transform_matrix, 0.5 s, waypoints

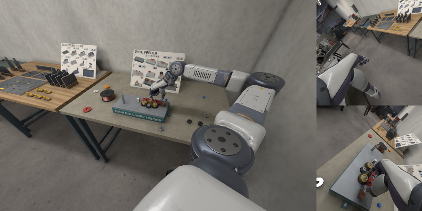R 421 -506 101, 0 1 -100, 93 37 0, 21, tips 15 22 124, 15 72 126, 7 43 73, -10 40 64, -22 39 58. L 516 366 574, 0 0 -100, -100 0 0, 96, tips 15 12 123, 21 -106 124, 4 -106 125, -13 -107 122, -28 -104 102. Base. Head -55 40. Camera 100 -69 507, 45 -63 -64, -81 -58 0
right matrix: -0.368 0.930 -0.001 0.421 0.930 0.368 0.014 -0.506 0.013 0.004 -1.000 0.101; gripper: 0.021; thumb: 0.015 0.022 0.124; index: 0.015 0.072 0.126; middle: 0.007 0.043 0.073; ring: -0.010 0.040 0.064; little: -0.022 0.039 0.058
left matrix: 0.001 -1.000 -0.001 0.516 -1.000 -0.001 0.000 0.366 0.000 0.001 -1.000 0.574; gripper: 0.096; thumb: 0.015 0.012 0.123; index: 0.021 -0.106 0.124; middle: 0.004 -0.106 0.125; ring: -0.013 -0.107 0.122; little: -0.028 -0.104 0.102
base: 0.000 0.000 0.000
head: -0.951 0.691

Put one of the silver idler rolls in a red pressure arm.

right matrix: -0.603 0.798 -0.001 0.297 0.798 0.603 0.006 -0.576 0.005 0.003 -1.000 0.124; middle: 0.006 0.044 0.074; ring: -0.010 0.041 0.066; little: -0.022 0.039 0.059
left matrix: 0.001 -1.000 0.000 0.515 -1.000 -0.001 0.000 0.366 0.000 0.000 -1.000 0.574
head: -0.950 0.690
